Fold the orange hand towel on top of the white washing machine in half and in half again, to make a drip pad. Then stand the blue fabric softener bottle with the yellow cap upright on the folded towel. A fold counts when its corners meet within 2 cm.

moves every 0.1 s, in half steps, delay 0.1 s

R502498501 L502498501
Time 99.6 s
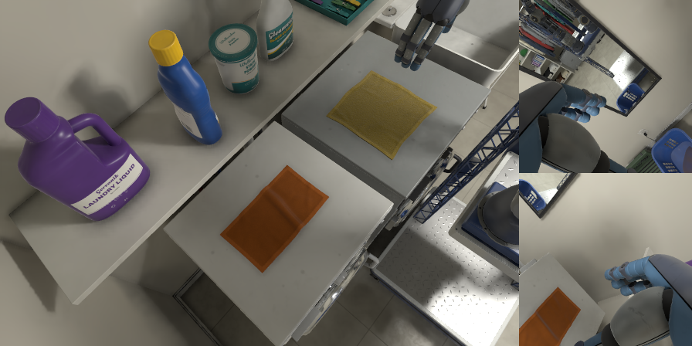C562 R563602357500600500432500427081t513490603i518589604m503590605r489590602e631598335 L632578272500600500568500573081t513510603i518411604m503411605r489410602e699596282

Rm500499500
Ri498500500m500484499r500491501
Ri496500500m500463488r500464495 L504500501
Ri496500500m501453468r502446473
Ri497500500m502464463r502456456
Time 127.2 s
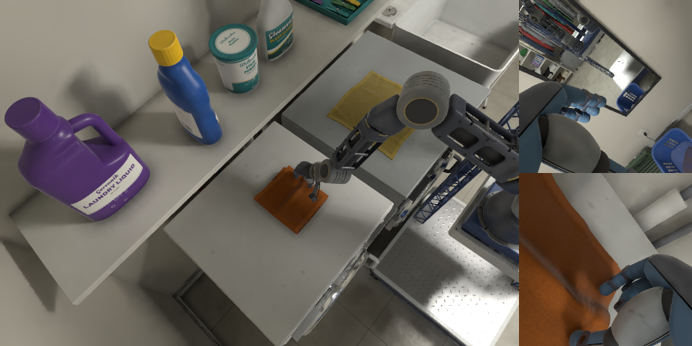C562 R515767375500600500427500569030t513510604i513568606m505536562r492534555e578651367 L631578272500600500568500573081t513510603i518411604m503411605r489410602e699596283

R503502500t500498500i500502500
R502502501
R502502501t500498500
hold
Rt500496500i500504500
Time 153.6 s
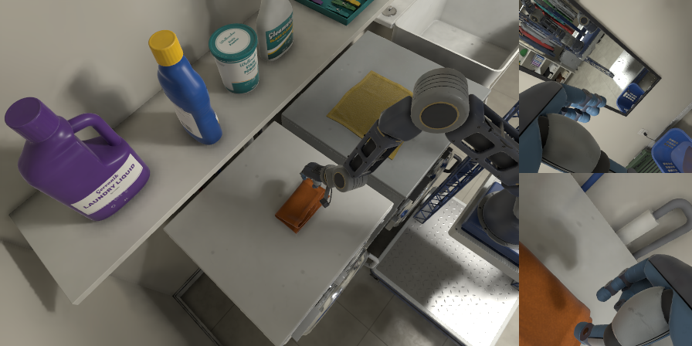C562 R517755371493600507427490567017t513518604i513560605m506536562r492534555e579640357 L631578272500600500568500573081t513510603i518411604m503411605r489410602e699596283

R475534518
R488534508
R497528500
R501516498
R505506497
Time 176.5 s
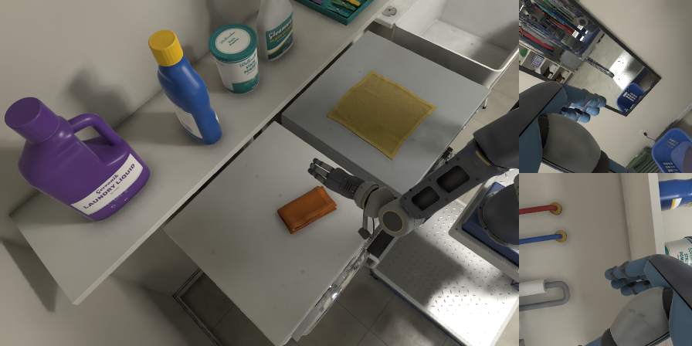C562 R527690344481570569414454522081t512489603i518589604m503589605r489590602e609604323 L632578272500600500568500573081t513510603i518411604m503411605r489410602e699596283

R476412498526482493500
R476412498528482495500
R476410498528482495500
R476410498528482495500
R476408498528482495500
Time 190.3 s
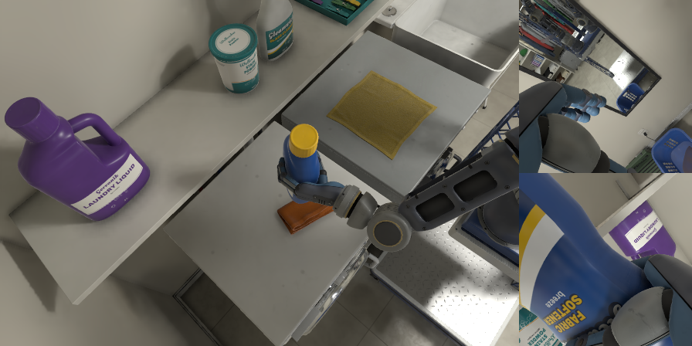C562 R510657334477501597403503477055t512503606i519570605m504571605r489571602e606606316 L631578272500600500568500573081t513510603i518411604m503411605r489410602e699596283

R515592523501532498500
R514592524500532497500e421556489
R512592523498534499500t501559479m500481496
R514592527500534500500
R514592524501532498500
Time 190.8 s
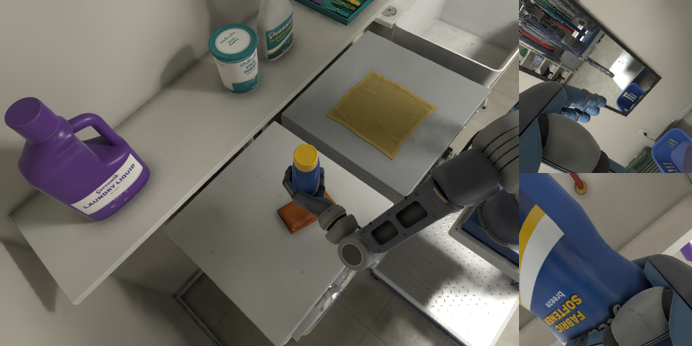C562 R514683341509501600400504509055t512503606i518570605m503571605r489571602e585621312 L631578272500600500568500573081t513510603i518411604m503411605r489410602e700596283

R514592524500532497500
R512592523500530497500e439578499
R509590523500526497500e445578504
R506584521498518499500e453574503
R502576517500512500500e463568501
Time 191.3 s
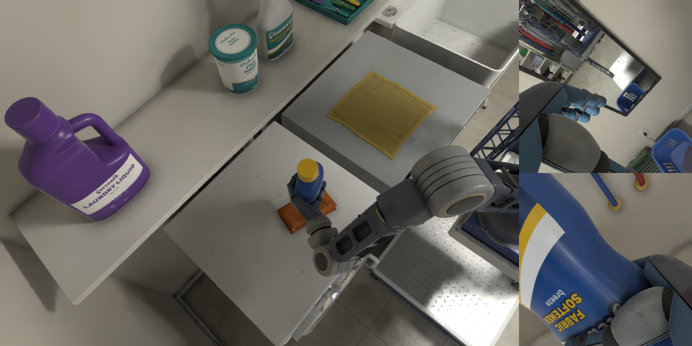C562 R517710347535499594407506535055t513503606i518570605m503571605r489571602e569642312 L631578272500600500568500573081t513510603i518411604m503411605r489410602e699596283

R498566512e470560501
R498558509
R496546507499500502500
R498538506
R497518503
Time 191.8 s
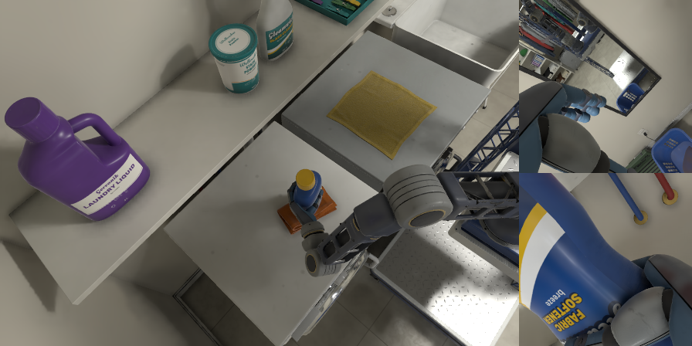C562 R516727349539499592408506539055t513503606i518570605m503571605r489571602e563656311 L631578272500600500568500573081t513510603i518411604m503411605r489410602e699596283

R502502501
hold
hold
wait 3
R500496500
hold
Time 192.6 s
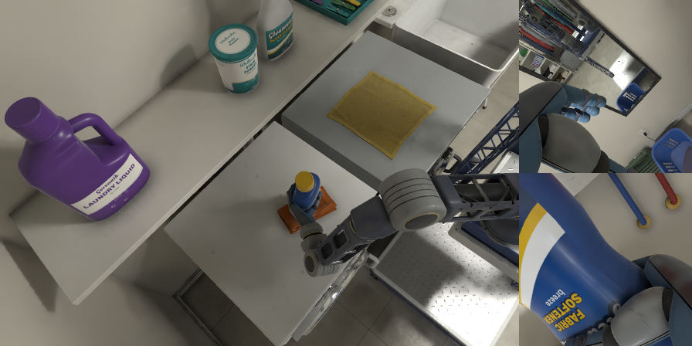C562 R516730349539499592408506539055t513503606i518570605m503571605r489571602e563657311 L631578272500600500568500573081t513510603i518411604m503411605r489410602e699596283

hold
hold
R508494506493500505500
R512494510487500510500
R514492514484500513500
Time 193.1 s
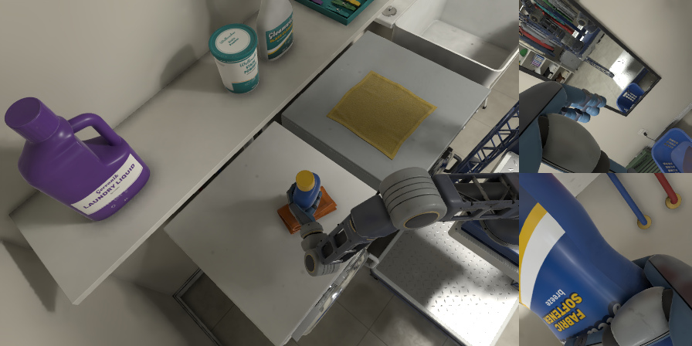C562 R517730350539505592408505539055t513503606i518570605m503571605r489571602e563655313 L631578272500600500568500573081t513510603i518411604m503411605r489410602e699596283

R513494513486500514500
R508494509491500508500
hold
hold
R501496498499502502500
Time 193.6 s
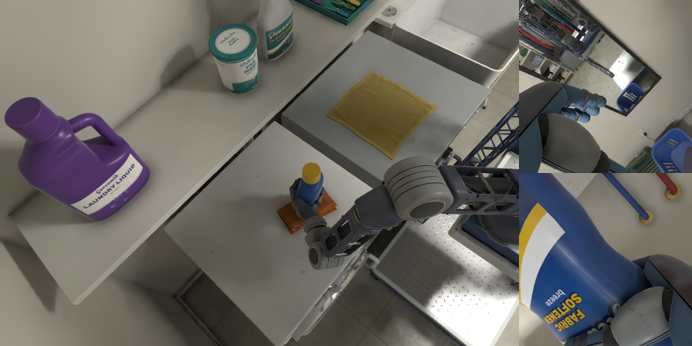C562 R518730352538513591408502538055t513503606i518570605m503571605r489571602e565652315 L631578272500600500568500573081t513510603i518411604m503411605r489410602e699596283

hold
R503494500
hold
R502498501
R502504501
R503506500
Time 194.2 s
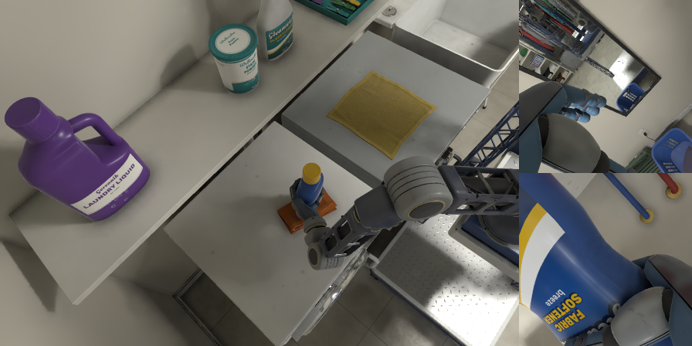C562 R518731352539514591408501539055t513503606i518570605m503571605r489571602e564653315 L631578272500600500568500573081t513510603i518411604m503411605r489410602e699596283

R503504500
R502504501
R502504501
R501504498
R501504498
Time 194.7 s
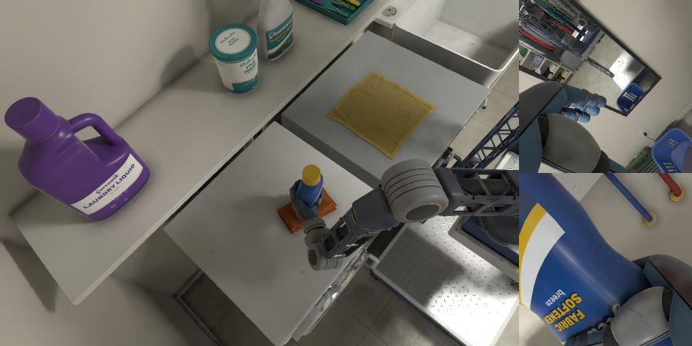C562 R518734352539514591408501539055t513503606i518570605m503571605r489571602e563655315 L631578272500600500568500573081t513510603i518411604m503411605r489410602e699596283

R503506500
R502506501
R502506501
R503494500
hold
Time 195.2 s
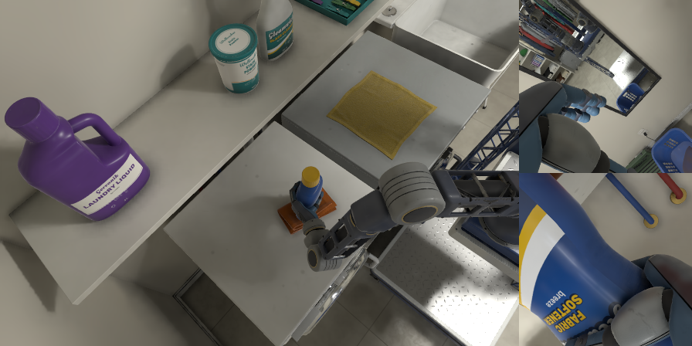C562 R518736352539514591408501539055t512503605i518570605m503571605r489571602e563656315 L631578272500600500568500573081t513510603i518411604m503411605r489410602e699596283

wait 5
Rt501559479i499462488m502481496r502488499
hold
hold
R502498501t501555484i499465490m501483497r502489499
Rt499526498i499484498m501492499r501495500
Rt500499500i500501500m500501500r500501500
Rt499498500i500503500m500502500r500503500
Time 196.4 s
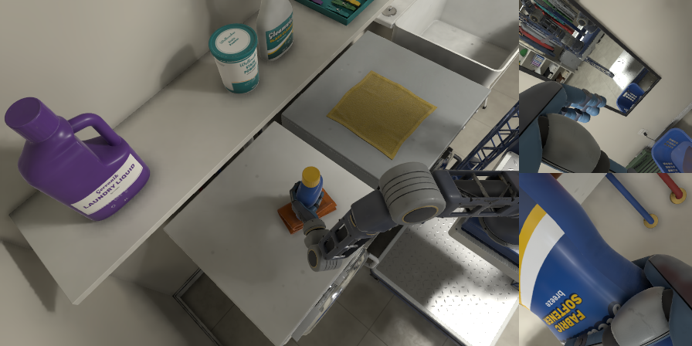C562 R518735352539514591408501539058t513501605i518571605m503572606r489572603e563656314 L631578272500600500568500573081t513510603i518411604m503411605r489410602e699596283

Rt499497500i500504500m500504500r500505500
Rt499493499i500515499m500518499r500518499
R503498500t499491498i500516498m500520499
Rt500490497i500516496m500513499
Rt500493497i500508497m500503499r500503500
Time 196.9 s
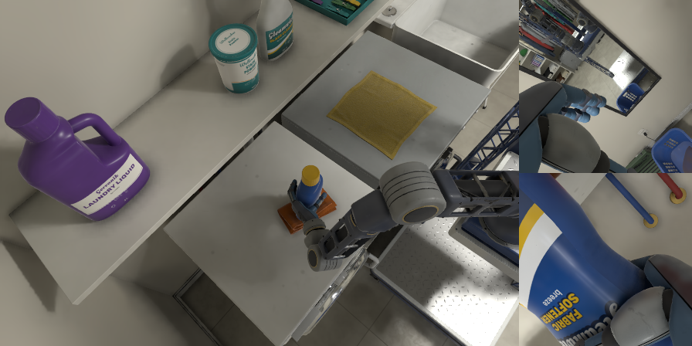C562 R518735352539514591408501539081t512491604i518590604m503592605r489590602e563656314 L631578272500600500568500573081t513510603i518411604m503411605r489410602e699596283

Rt500498499i500501500m500498500
Rt500501501i500497502
hold
hold
hold
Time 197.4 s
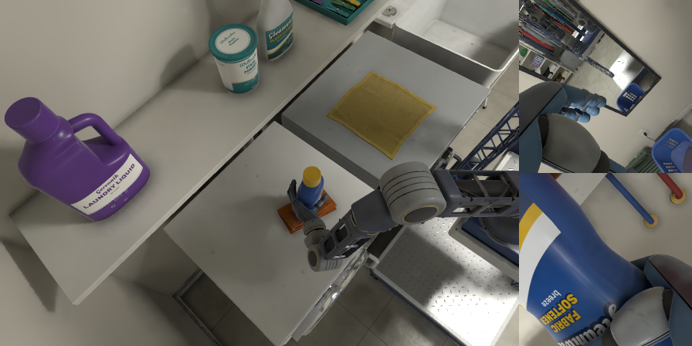C562 R518735352539514591408501539081t512489603i518589604m503590605r489590602e563656314 L631578272500600500568500573081t513510603i518411604m503411605r489410602e699596283

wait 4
Ri499499500
Rt501502500
Rt501502501
hold
Ri500503499
hold
Ri501503499
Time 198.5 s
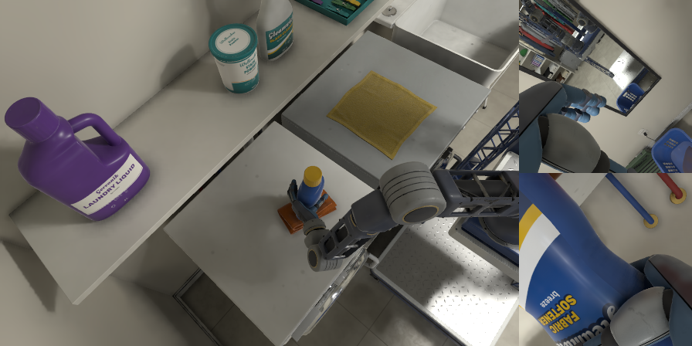C562 R518735352539514591408501539081t513489603i517588605m503590605r489590602e563656314 L631578272500600500568500573081t513510603i518411604m503411605r489410602e699596283

R496496486t500502500i501502499
R487494466
R481492451
R479488447t500498500i500502499
R479484441i500502499
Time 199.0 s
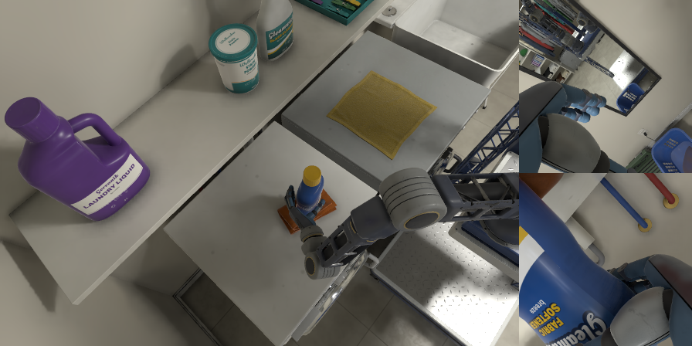C562 R515734344539514591408501539081t513491603i518587605m503590605r489590602e563658309 L631578272500600500568500573081t513510603i518411604m503411605r489410602e699596283

R476478438
R476470438
R477462440
R477458440
R477456442
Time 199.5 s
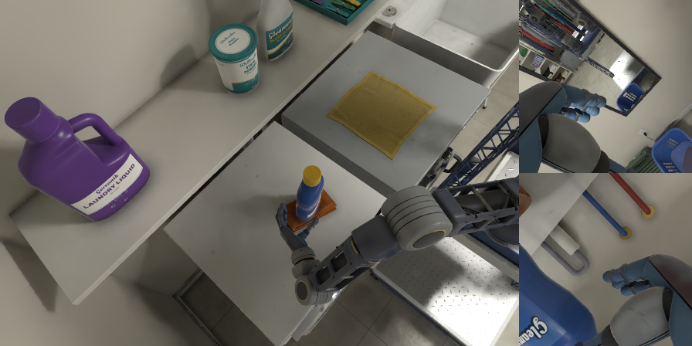C562 R508727327539514591408501539081t513489603i518586605m503590605r489590602e564659300 L631578272500600500568500573081t513510603i518411604m503411605r489410602e699596283

R486468460
R496484483
hold
hold
R519502492491502511500
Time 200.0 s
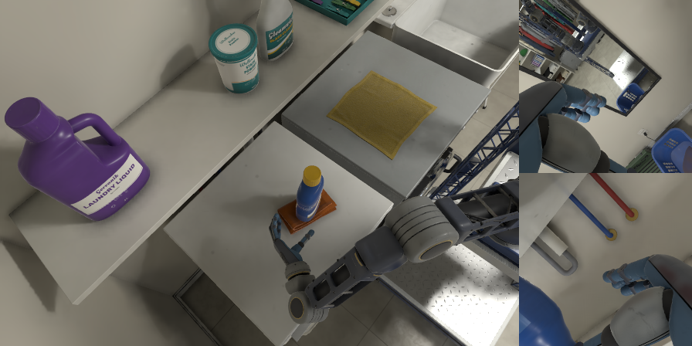C562 R505722320539514591408501539081t513489603i518586605m503590605r489590602e565659297 L632578272500600500568500573081t513510603i518411604m503411605r489410602e699596283

R537508484481504523500
R544508482477504528500e510462513
R544508482476504526500
R544508482477506525500
R545510480477506525500
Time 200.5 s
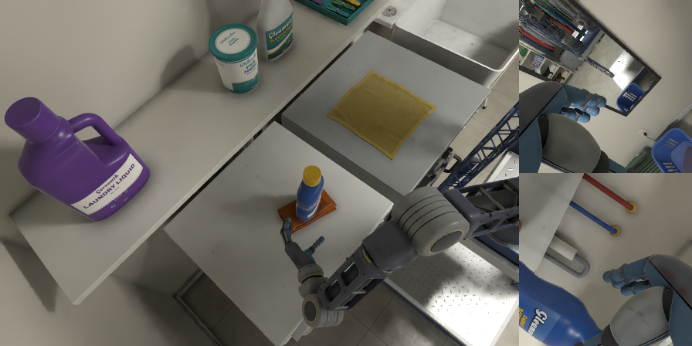C562 R514725315536538585410490543081t513489603i518586605m503590605r489590602e568650300 L631578272500600500568500573081t513510603i518411604m503411605r489410602e699596283

R544510482476506526500
R543510486476506526500
R542512493476506526500
R543514499476506526500
R542514509477506525500
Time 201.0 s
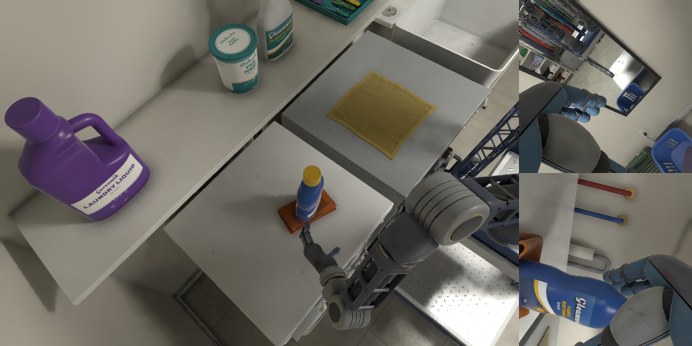C562 R525729311528564572417479551081t513489603i518586605m503590605r489590602e572640303 L632578272500600500568500573081t513510603i518411604m503411605r489410602e699596283

R540516515477504525500
R538520523477504528500
R536522535477506528500e509478533
R537524543476506526500
R536526551476506526500
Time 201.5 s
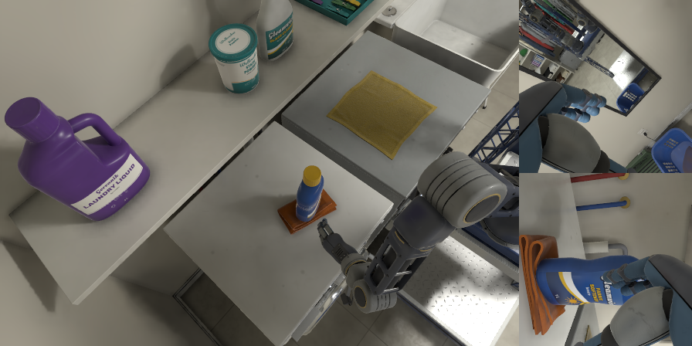C562 R535736316512583555426471560081t513489603i518586605m503590605r489590602e576633310 L632578272500600500568500573081t513510603i518411604m503411605r489410602e699596283

R534526554476506526500
R534526554477506525500
R535526552477504525500e498500540
R533526551478504526500e494506545
R533524548480506525500
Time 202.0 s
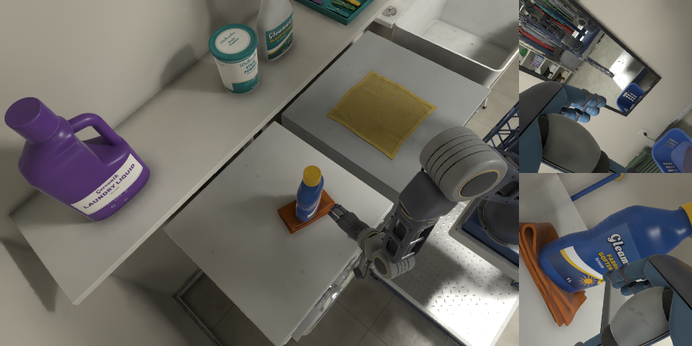C562 R543744330492593535436468570081t513489603i518586605m503590605r489590602e576632321 L631578272500600500568500573081t513510603i518411604m503411605r489410602e699596283

R530522543481506520500
R520514527487502513500
hold
hold
hold
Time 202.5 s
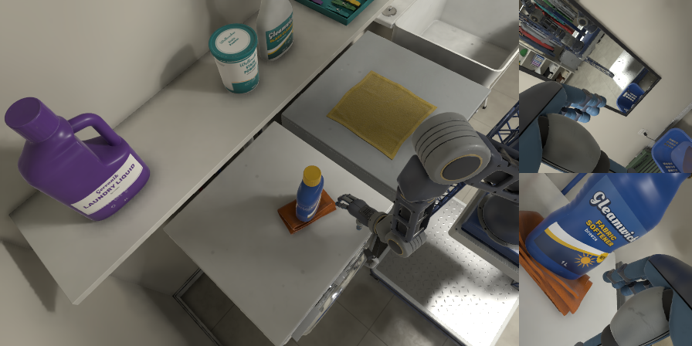C562 R548748336481595525442469575081t513489603i518586605m503590605r489590602e575633326 L631578272500600500568500573081t513510603i518411604m503411605r489410602e699596283

hold
R491476485500510500500
R483456468500520500500
R481448461500524500500
R481450461500524500500e521474478
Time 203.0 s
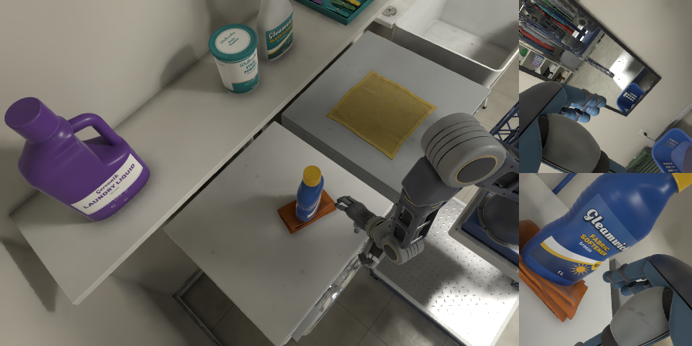C562 R545741331485595527451469582081t513489603i518586605m503590605r489590602e579628321 L631578272500600500568500573081t513510603i518411604m503411605r489410602e699596283

R481450461500522500500e517480483
R482450462500522500500e516482484
R481450461500524500500
R482454465500522500500
R489470478500512500500
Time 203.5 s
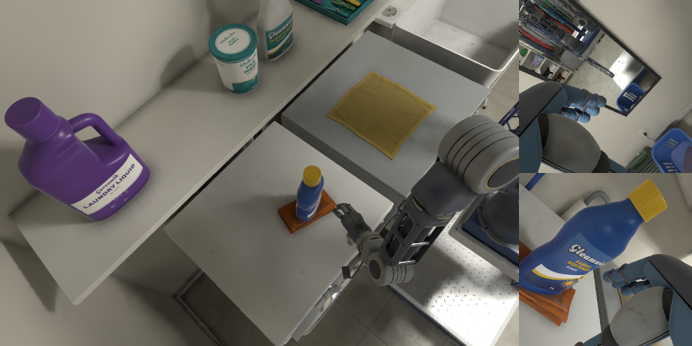C562 R539728320491595530470469590081t513489603i518586605m503590605r489590602e583624317 L631578272500600500568500573081t513510603i518411604m503411605r489410602e699596283

hold
hold
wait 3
R502498504
hold
hold
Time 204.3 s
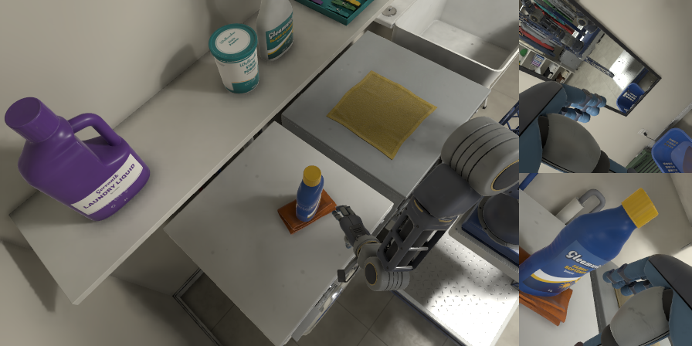C562 R538727320491595530471469591081t513489603i518586605m503590605r489590602e583623316 L631578272500600500568500573081t513510603i518411604m503411605r489410602e699596283

R502500501
hold
R502498501
Rr500498500
Ri501504499m501500500r500482501
Ri502504499r501455489
